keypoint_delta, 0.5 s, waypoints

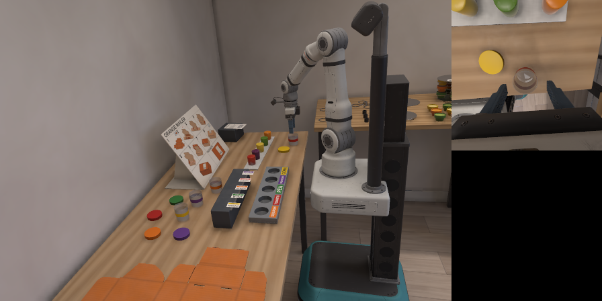R 264 640 1674, 0 100 0, 28 0 96, 72. Base. Camera 730, -5 39 92, 99 13 0

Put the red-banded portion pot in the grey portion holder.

R500539496 B500500500
